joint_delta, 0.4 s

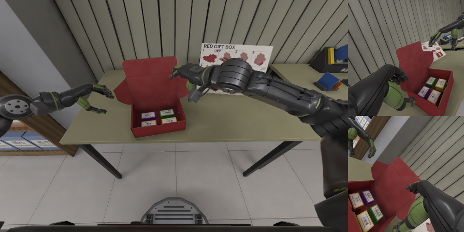R joints 81 41 -70 120 47 -58 43, 505 -25 1035, 38 22 -90, 68 59 43, 96, tips 15 -12 123, 21 106 124, 4 106 125, -13 107 122, -28 104 102. L joints 7 77 -3 116 107 -34 -6, 462 268 992, 24 -54 -81, -83 33 -46, 49, tips 15 -15 124, 21 -79 126, 4 -80 126, -13 -80 122, -27 -82 109. Torso joints 366. Base. Head 0 49. Camera 100 2 1332, 66 0 -75, 0 -100 0

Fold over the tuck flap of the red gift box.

R530305494432305262722500t500500500i500500500m500501500r500501500l500500501 L342499663500529507508501t500501500i500501500m500500500r500500500l500500500 B500500500 E501500
